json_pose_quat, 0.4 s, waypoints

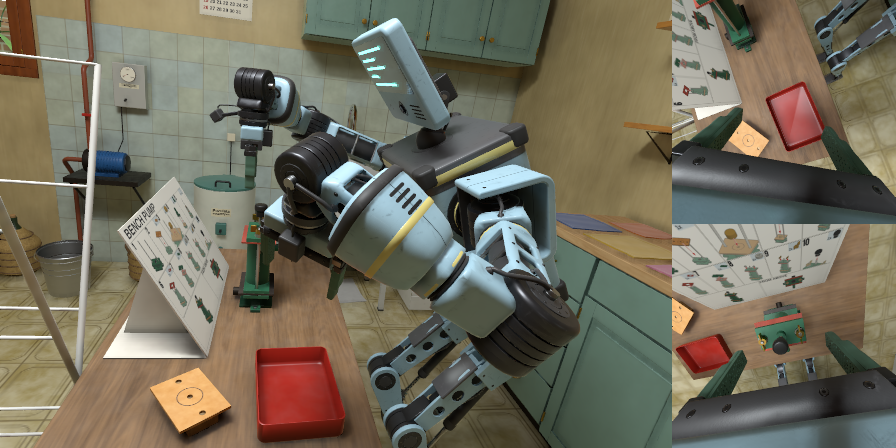R 550 -26 317, 0 0 -100, 0 -100 0, 110. L 452 350 254, -3 -43 -90, -83 51 -21, 110. Base. Camera 512 928 537, -18 -93 -32, -98 15 11
{"right": {"position": [0.550, -0.026, 0.317], "rotation": [0.000, 1.000, 0.000, 0.000], "gripper": 0.110}, "left": {"position": [0.452, 0.350, 0.254], "rotation": [0.116, 0.458, -0.862, 0.186], "gripper": 0.110}, "base": [0.000, 0.000, 0.000]}

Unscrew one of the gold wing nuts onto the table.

{"right": {"position": [0.550, -0.027, 0.316]}, "left": {"position": [0.476, 0.295, 0.256], "rotation": [0.069, 0.253, -0.955, 0.141]}}
